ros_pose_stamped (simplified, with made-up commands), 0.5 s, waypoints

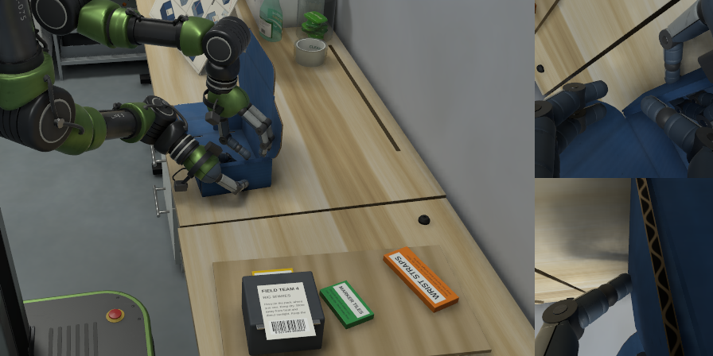R 456 -31 26, 76 12 -64, -12 99 5, 4, tips 0 1 141, 12 22 146, -12 22 145. L 476 -32 111, 44 -32 -84, -67 50 -54, 30, tips 0 24 145, 12 -23 146, -12 -23 146. Base. Camera 222 -1193 922, 19 78 -60, 98 -21 3
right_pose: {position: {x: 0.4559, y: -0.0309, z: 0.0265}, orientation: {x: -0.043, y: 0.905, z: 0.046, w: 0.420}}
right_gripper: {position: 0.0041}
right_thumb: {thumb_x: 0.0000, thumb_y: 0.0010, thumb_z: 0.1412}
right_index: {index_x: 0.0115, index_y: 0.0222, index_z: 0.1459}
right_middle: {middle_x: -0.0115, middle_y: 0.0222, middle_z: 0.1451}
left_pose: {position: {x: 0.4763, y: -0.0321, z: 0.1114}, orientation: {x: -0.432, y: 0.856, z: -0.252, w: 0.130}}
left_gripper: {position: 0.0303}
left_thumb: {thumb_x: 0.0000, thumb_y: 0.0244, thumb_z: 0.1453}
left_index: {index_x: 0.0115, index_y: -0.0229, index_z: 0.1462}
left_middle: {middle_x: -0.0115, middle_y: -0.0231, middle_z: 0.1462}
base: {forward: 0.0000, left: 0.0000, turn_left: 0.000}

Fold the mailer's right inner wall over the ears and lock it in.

right_pose: {position: {x: 0.4559, y: -0.0303, z: 0.0249}, orientation: {x: -0.043, y: 0.905, z: 0.046, w: 0.420}}
right_gripper: {position: 0.0000}
right_thumb: {thumb_x: 0.0000, thumb_y: 0.0193, thumb_z: 0.1296}
right_index: {index_x: 0.0115, index_y: 0.0026, index_z: 0.1387}
right_middle: {middle_x: -0.0115, middle_y: 0.0061, middle_z: 0.1381}
left_pose: {position: {x: 0.4754, y: -0.0329, z: 0.1095}, orientation: {x: -0.434, y: 0.855, z: -0.253, w: 0.129}}
left_gripper: {position: 0.0307}
left_thumb: {thumb_x: 0.0000, thumb_y: 0.0242, thumb_z: 0.1453}
left_index: {index_x: 0.0115, index_y: -0.0230, index_z: 0.1462}
left_middle: {middle_x: -0.0115, middle_y: -0.0232, middle_z: 0.1461}
